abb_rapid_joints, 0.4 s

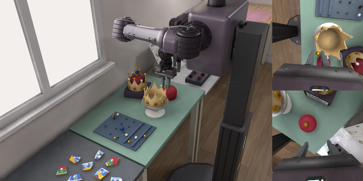R joints 97 64 -124 123 -65 -12 -79, 351 -265 181, 0 0 -100, 71 -71 0, 66. L joints 93 3 -114 111 -67 -6 106, 301 -28 185, 0 0 -100, 100 0 0, 21. Torso joints 859. Base. Camera -296 1084 966, 49 -68 -54, -83 -56 -5
T_ROB_R: MoveAbsJ [97.3,63.8,-123.9,122.9,-65.1,-11.8,-79.3], vmax, fine, tool0;
T_ROB_R: g_MoveTo 65.6;
T_ROB_L: MoveAbsJ [92.6,3.2,-114.4,111.4,-66.5,-6.3,106.3], vmax, fine, tool0;
T_ROB_L: g_MoveTo 21.1;
Set_torso [859.5];
Set_base [0.0,0.0,0.0];

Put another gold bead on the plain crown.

T_ROB_R: MoveAbsJ [97.3,63.7,-123.9,122.9,-65.1,-11.8,-79.2], vmax, fine, tool0;
T_ROB_L: MoveAbsJ [93.9,5.1,-113.1,113.8,-67.4,-5.7,107.7], vmax, fine, tool0;
T_ROB_L: g_MoveTo 24.1;
